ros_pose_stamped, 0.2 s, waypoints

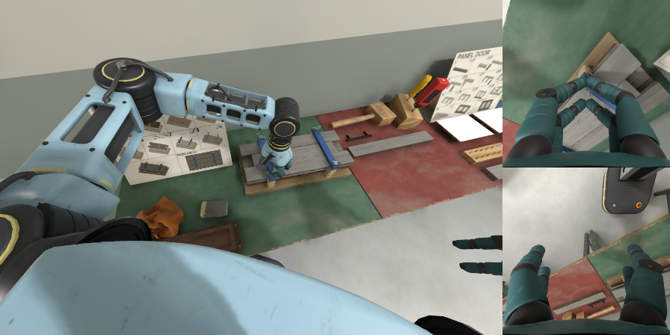R 245 -403 291, 0 0 -100, 0 100 0, 112, tips 19 -66 131, 19 66 131, -19 66 131, -19 -66 131. L 418 26 140, 0 0 -100, 39 92 0, 0, tips 19 7 130, 19 -7 130, -19 -7 130, -19 6 131. Base. Head 16 58. Camera 119 17 619, 51 15 -85, 27 -96 0
right_pose: {position: {x: 0.2447, y: -0.4026, z: 0.2908}, orientation: {x: 0.000, y: -1.000, z: -0.002, w: 0.000}}
right_gripper: {position: 0.1117}
right_thumb: {thumb_x: 0.0186, thumb_y: -0.0659, thumb_z: 0.1311}
right_index: {index_x: 0.0186, index_y: 0.0657, index_z: 0.1312}
right_middle: {middle_x: -0.0186, middle_y: 0.0657, middle_z: 0.1312}
right_ring: {ring_x: -0.0186, ring_y: -0.0657, ring_z: 0.1312}
left_pose: {position: {x: 0.4177, y: 0.0259, z: 0.1396}, orientation: {x: 0.201, y: 0.980, z: 0.000, w: 0.001}}
left_gripper: {position: 0.0000}
left_thumb: {thumb_x: 0.0188, thumb_y: 0.0067, thumb_z: 0.1301}
left_index: {index_x: 0.0186, index_y: -0.0066, index_z: 0.1302}
left_middle: {middle_x: -0.0186, middle_y: -0.0065, middle_z: 0.1303}
left_ring: {ring_x: -0.0186, ring_y: 0.0064, ring_z: 0.1306}
base: {forward: 0.0000, left: 0.0000, turn_left: 0.000}
head: {pan: 0.278, tilt: 1.013}

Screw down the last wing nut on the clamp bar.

right_pose: {position: {x: 0.2447, y: -0.4025, z: 0.2907}, orientation: {x: 0.000, y: -1.000, z: -0.002, w: 0.000}}
left_pose: {position: {x: 0.4175, y: 0.0257, z: 0.1391}, orientation: {x: -0.102, y: 0.995, z: 0.001, w: 0.001}}
left_thumb: {thumb_x: 0.0188, thumb_y: 0.0057, thumb_z: 0.1296}
left_index: {index_x: 0.0186, index_y: -0.0034, index_z: 0.1284}
left_middle: {middle_x: -0.0186, middle_y: -0.0041, middle_z: 0.1287}
left_ring: {ring_x: -0.0186, ring_y: 0.0028, ring_z: 0.1287}
base: {forward: 0.0000, left: -0.0001, turn_left: 0.000}
